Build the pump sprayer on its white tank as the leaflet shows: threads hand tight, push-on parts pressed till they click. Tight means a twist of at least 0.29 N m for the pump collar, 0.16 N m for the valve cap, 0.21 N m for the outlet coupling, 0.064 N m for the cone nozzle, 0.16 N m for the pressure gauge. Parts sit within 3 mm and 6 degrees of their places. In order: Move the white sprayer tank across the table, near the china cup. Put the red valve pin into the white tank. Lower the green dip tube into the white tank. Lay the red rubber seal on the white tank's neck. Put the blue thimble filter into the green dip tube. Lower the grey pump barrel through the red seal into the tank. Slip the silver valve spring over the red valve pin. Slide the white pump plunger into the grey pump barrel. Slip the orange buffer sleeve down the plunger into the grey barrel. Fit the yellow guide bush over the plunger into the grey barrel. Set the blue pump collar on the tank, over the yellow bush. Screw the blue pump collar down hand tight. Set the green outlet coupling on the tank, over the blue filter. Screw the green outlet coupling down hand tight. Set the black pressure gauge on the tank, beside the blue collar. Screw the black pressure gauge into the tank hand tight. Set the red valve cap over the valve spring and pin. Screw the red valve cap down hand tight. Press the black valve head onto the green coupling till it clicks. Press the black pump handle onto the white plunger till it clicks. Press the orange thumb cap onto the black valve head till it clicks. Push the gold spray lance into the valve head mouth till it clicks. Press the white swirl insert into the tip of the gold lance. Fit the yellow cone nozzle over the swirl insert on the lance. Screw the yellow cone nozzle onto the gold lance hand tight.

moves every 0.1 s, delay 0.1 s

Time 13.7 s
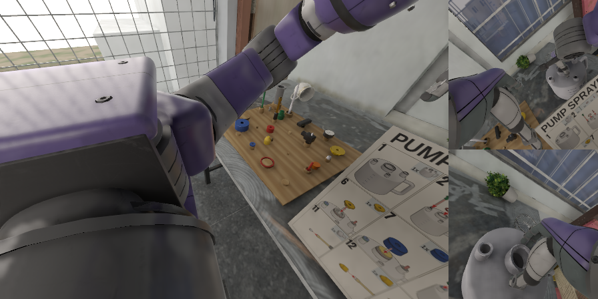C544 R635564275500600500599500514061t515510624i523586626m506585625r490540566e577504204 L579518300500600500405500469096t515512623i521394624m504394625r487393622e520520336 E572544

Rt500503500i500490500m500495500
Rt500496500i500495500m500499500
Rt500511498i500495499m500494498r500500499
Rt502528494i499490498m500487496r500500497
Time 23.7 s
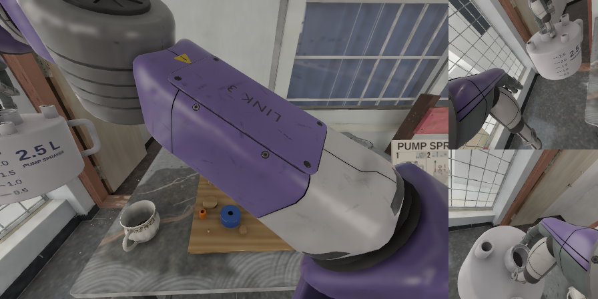C531 R390520320500600500438500579046t516516624i524578626m506576625r490543556e475498289 L395524258500600500574500433096t515512623i521394624m504394625r487393622e395525189 E452531

R510502508500505500500
R517504514500508500500
R522505519500511500500e517500525
R529507525500514500500
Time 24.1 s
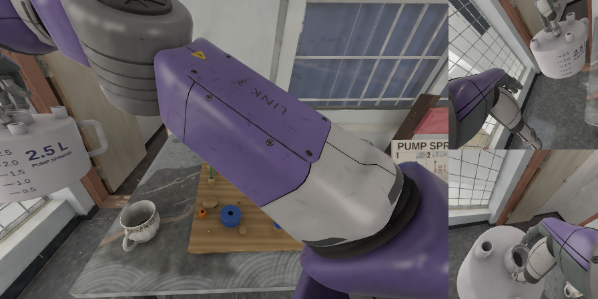C531 R395522324500600500446500584046t516516624i524578626m506576625r490543556e481497297 L395524258500600500574500433096t515512623i521394624m504394625r487393622e395525189 E452531

R534509530500517500500
R537509532500518500500t500520496m500490497
R537509531500518499500
R537510532500519499500e522501518
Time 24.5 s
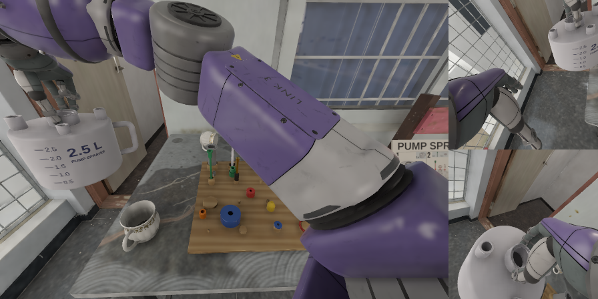C531 R407526335499600500466499594046t516516624i524578626m506576625r490543556e490497307 L395524258500600500574500433096t515512623i521394624m504394625r487393622e395525189 E452531

R536510531499519500500e521499515
R537510532499519500500
R536510531500518499500
R534510529500517499500
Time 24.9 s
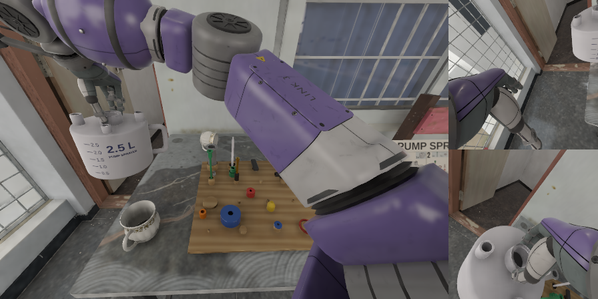C531 R426531352499600500498500600046t515516624i524578626m506576625r490543556e501499317 L395524258500600500574500433096t515512623i521394624m504394625r487393622e395525189 E452531

R529509525500515499500
R521512518500510499500
R514518512500507500500e509506507
R507530506500504500500e507510508
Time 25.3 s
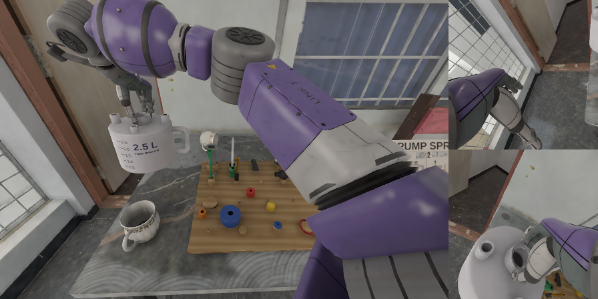C531 R437537361500600500517500598046t515516624i524578626m506576625r490543556e507502321 L395524258500600500574500433096t515512623i521394624m504394625r487393622e395525189 E452531

R503539502e505515509
R501544501e504518509
R500541500e503517507
R499531499
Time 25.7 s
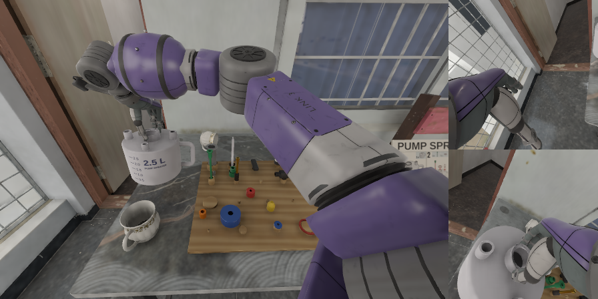C531 R439552363500600500520500598046t515516624i524578626m506576625r490543556e508507324 L395524258500600500574500433096t515512623i521394624m504394625r487393622e395525189 E452531

R500520500
R501509500
hold
R500499499
